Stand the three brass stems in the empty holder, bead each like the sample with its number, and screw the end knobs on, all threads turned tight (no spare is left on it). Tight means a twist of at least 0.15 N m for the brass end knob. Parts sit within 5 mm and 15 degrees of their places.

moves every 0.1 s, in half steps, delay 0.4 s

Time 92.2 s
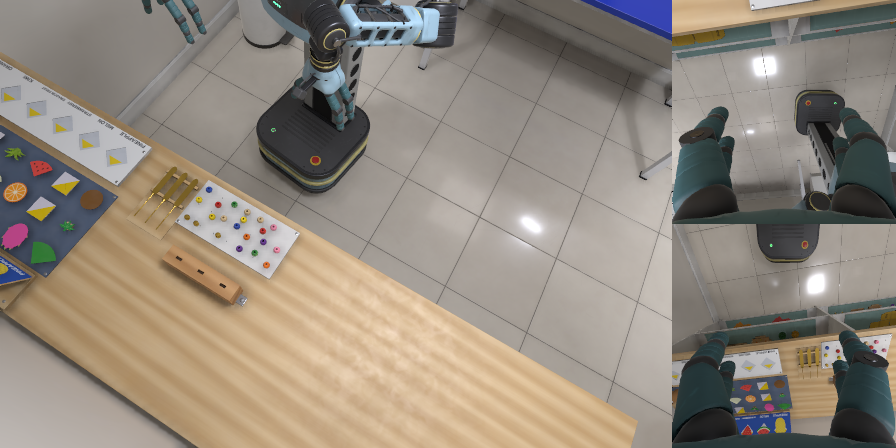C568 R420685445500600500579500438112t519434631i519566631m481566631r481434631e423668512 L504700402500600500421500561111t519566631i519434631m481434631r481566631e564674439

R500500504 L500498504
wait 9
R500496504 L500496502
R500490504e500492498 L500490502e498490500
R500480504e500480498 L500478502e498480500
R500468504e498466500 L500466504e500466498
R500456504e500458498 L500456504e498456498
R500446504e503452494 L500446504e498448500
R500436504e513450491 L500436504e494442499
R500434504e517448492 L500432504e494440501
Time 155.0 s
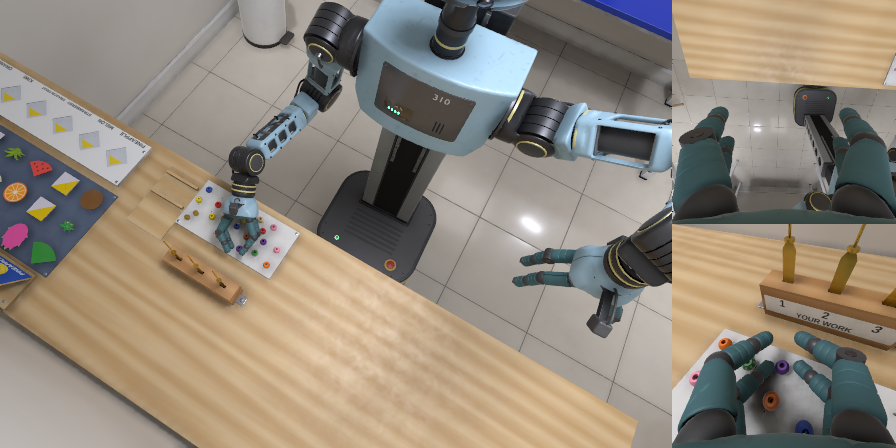C568 R452763337488554417401499514021t519481631i519519631m481518631r481481631e503740445 L597656287500600500411500546111t519566631i519434631m481434631r481566631e649631334

R504500502
Rt500505500i500496500m500496500r500504500
Rt500505500i500496500m500496500r500505500
Rt500505500i500496500m500496500r500505500
Rt500505500i500496500m500501500r500499500
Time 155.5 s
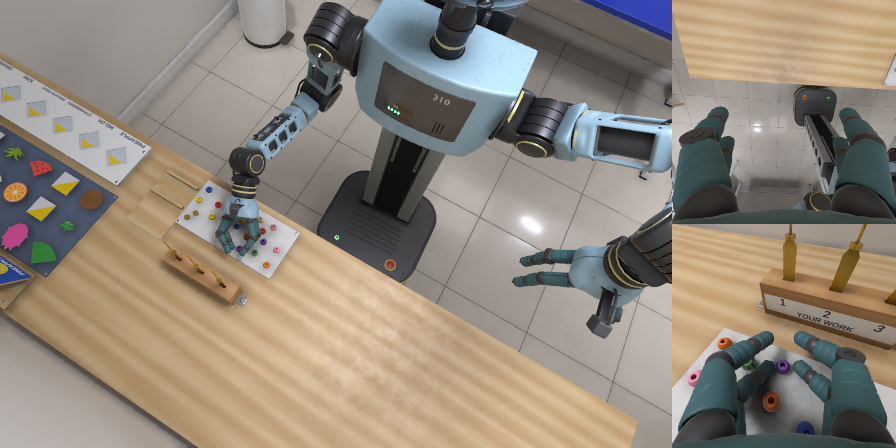C568 R453763337488554417401499514017t519483631i519517631m481517631r481482631e504740445 L597656287500600500411500546111t519566631i519434631m481434631r481566631e649631334

Rt500505500i500496501m500501500r500499500
R500500500t500505500i500496501
Rt500504500i500495500
Ri500494500
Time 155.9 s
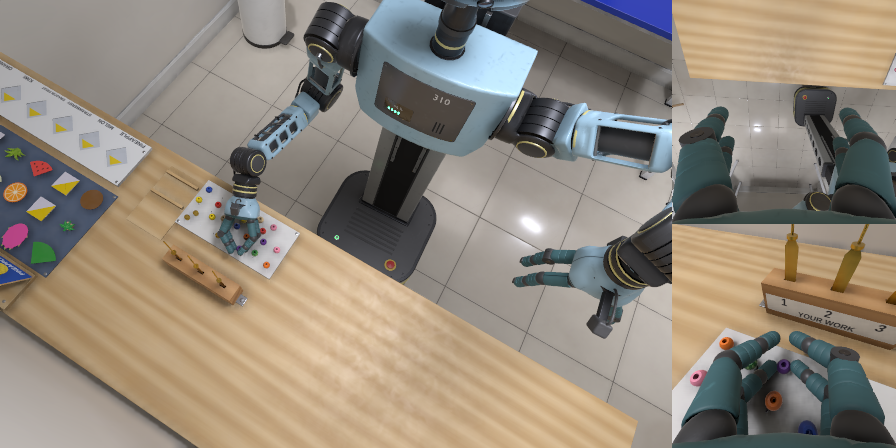C568 R453763337488554417401499514007t519490631i519513631m481515631r481485632e504740445 L597656287500600500411500546111t519566631i519434631m481434631r481566631e649631334

Rt500503498i500495497m500494498r500506498
Rt500507496i500489494m500487495r500512495
Rt500503498i500496497m500494498r500506498
hold
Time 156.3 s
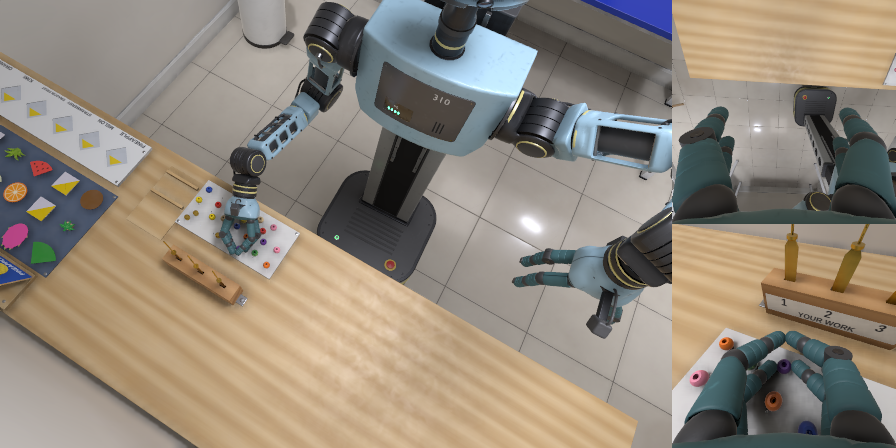C568 R453763337488554417401499514000t519494632i519508632m481516631r481484631e504740445 L597656287500600500411500546111t519566631i519434631m481434631r481566631e649631334

hold
hold
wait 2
Rt500502499i500496498
hold
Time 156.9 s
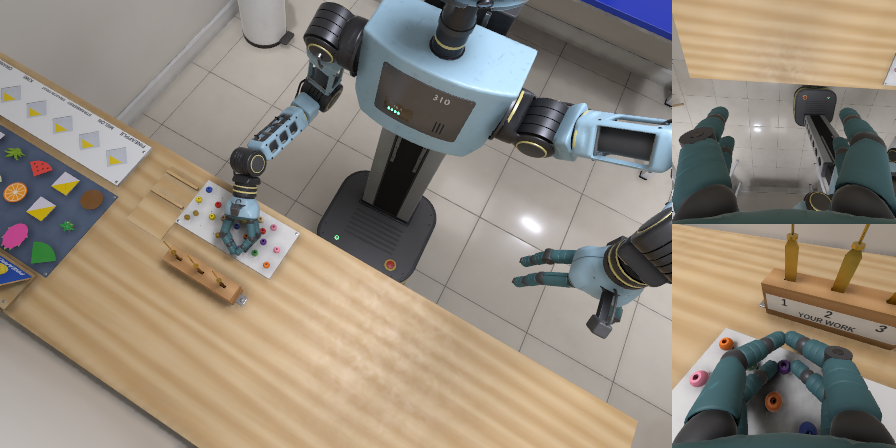C568 R453763337488554417401499514000t519495630i519508631m481514631r481485631e504740445 L597656287500600500411500546111t519566631i519434631m481434631r481566631e649631334

hold
R498496504
R498492504
R498478504
R498458502500502500500t500501499
R492432495504506498500
R483408488512516497500
R470390481517528496500i500497499
R460380480517536496500
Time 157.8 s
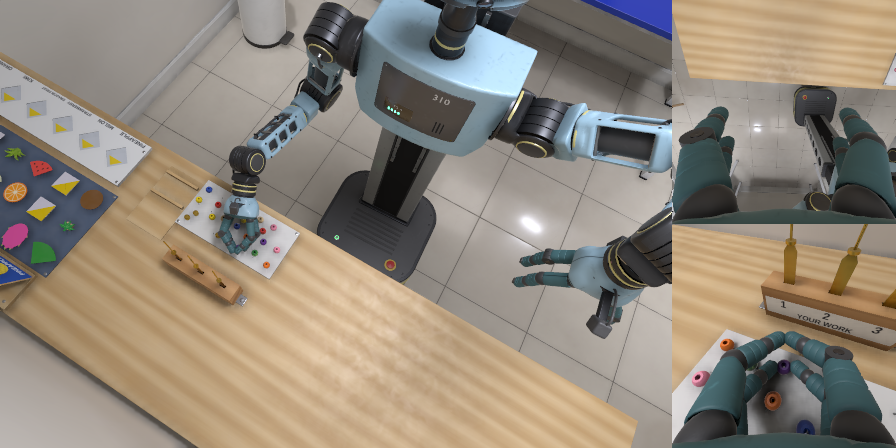C568 R452760337488554417401499514000t519495630i519508630m481514631r481485631e504740445 L597656287500600500411500546111t519566631i519434631m481434631r481566631e649631334

R456378479508540497500
R458378483496540502500
R458386479485536506500
R457400467483528508500
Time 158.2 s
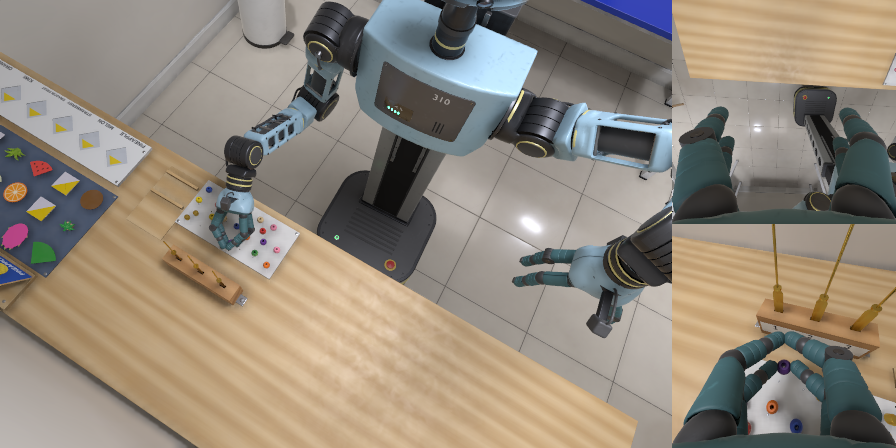C568 R449746335481560422403500524000t519494630i519508630m481514631r481485631e501741438 L597656287500600500411500546111t519566631i519434631m481434631r481566631e649631334

R458424457487520507500
R465450456491510505500e466482444
R476472465t500502500e474486465
R486490480
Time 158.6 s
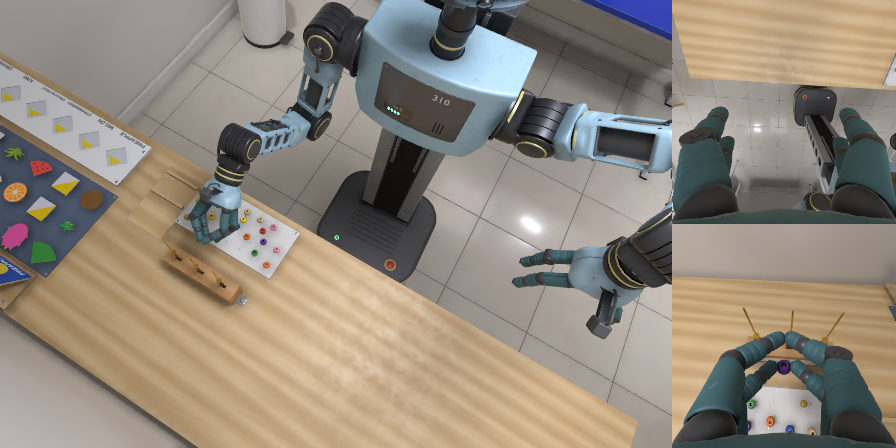C568 R441726331463558428411500545000t519494630i519508630m481514631r481485631e496741422 L597656287500600500411500546111t519566631i519434631m481434631r481566631e649631334

R495498493t500503500i500496499
R498504500t500503499
hold
hold
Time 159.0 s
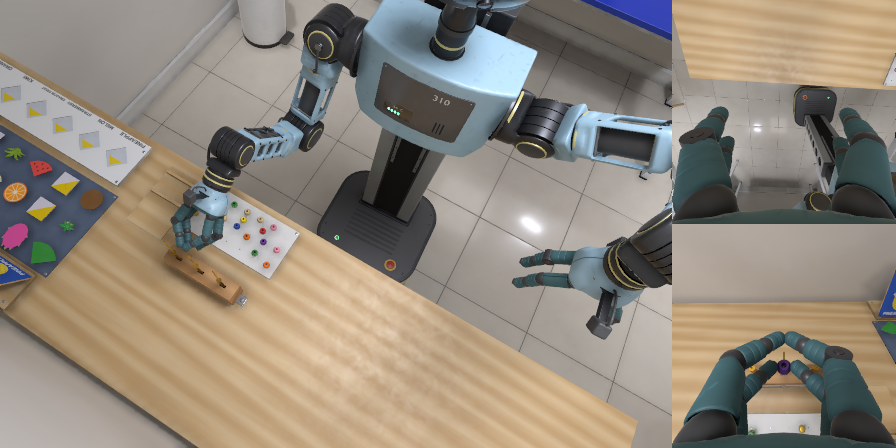C568 R435717324457554428414500551000t519494631i519508630m481514631r481485631e491738412 L597657287500600500411500546111t519566631i519434631m481434631r481566631e649631334

Rt500502499i500496498
R500500502
hold
hold
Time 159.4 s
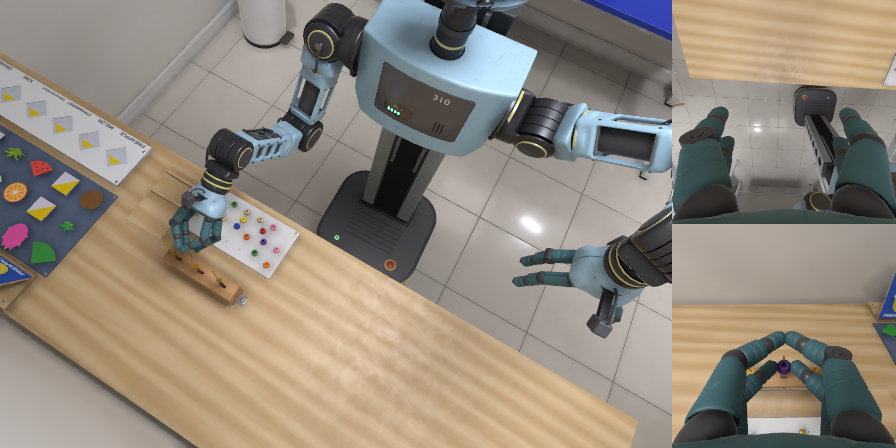C568 R435718323457554427414500551000t519495631i519508631m481514631r481485631e491738411 L597656287500600500411500546111t519566631i519434631m481434631r481566631e649631334

R493500489
R486502478
R484504476
R488506483t500501499
R493510493
R498516500
